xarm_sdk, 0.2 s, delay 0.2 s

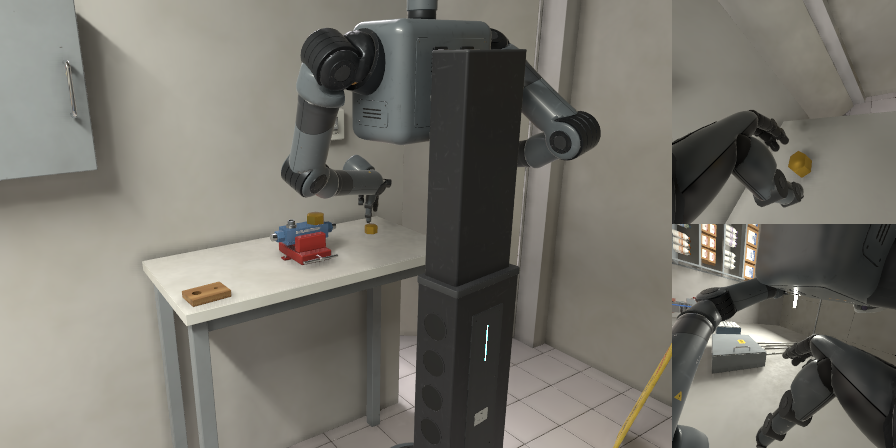R 277 -130 1229, 83 54 -12, -34 66 67, 96, tips 17 -13 122, 29 106 123, 6 107 125, -18 107 121. L 466 -224 929, 13 -16 -98, -63 75 -21, 60, tips 17 -8 123, 27 -85 125, 6 -84 125, -13 -40 67. Base. Camera -834 924 1420, 76 -59 -29, -62 -79 -1
right.set_servo_cartesian([276.6, -129.6, 1229.3, 100.5, 47.3, 130.9])
right.set_gripper_position(850)
right.move_thumb(16.9, -12.7, 121.9)
right.move_index(29.1, 106.0, 123.5)
right.move_middle(5.6, 107.0, 124.6)
right.move_ring(-18.0, 106.8, 121.1)
left.set_servo_cartesian([466.4, -224.0, 928.7, -168.1, 0.0, -139.9])
left.set_gripper_position(529)
left.move_thumb(16.9, -8.3, 123.0)
left.move_index(27.0, -84.6, 124.7)
left.move_middle(5.6, -84.5, 124.5)
left.move_ring(-13.1, -40.2, 66.7)
base.move(0.0, 0.0, 0.0)

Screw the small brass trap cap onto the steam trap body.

right.move_thumb(16.8, -12.7, 121.9)
left.set_servo_cartesian([486.8, -245.5, 902.6, -177.4, -0.5, -140.3])
left.set_gripper_position(473)
left.move_thumb(16.9, -9.8, 123.8)
left.move_index(26.9, -82.1, 124.7)
left.move_middle(5.6, -82.0, 124.6)
left.move_ring(-13.1, -40.2, 66.8)
base.move(0.1, 0.1, 0.0)
